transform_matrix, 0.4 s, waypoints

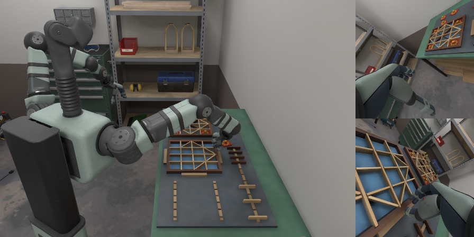R 580 -358 71, 3 -1 -100, 66 75 1, 17, tips 12 24 104, 20 54 105, 5 54 105, -8 34 55. L 483 184 253, 0 0 -100, -100 0 0, 81, tips 13 10 103, 18 -89 104, 3 -89 105, -11 -90 102. Base. Camera -457 -706 834, 76 43 -48, 49 -87 1
right matrix: -0.748 0.663 0.026 0.580 0.663 0.748 -0.009 -0.358 -0.025 0.011 -1.000 0.071; gripper: 0.017; thumb: 0.012 0.024 0.104; index: 0.020 0.054 0.105; middle: 0.005 0.054 0.105; ring: -0.008 0.034 0.055
left matrix: 0.000 -1.000 -0.002 0.483 -1.000 0.000 0.001 0.184 -0.001 0.002 -1.000 0.253; gripper: 0.081; thumb: 0.013 0.010 0.103; index: 0.018 -0.089 0.104; middle: 0.003 -0.089 0.105; ring: -0.011 -0.090 0.102
base: 0.000 0.000 0.000

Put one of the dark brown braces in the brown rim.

right matrix: -0.523 0.852 0.005 0.582 0.852 0.523 -0.001 -0.469 -0.003 0.004 -1.000 0.062; thumb: 0.013 0.025 0.104; ring: -0.008 0.034 0.056
left matrix: 0.000 -1.000 -0.002 0.483 -1.000 0.000 0.000 0.183 0.000 0.002 -1.000 0.253
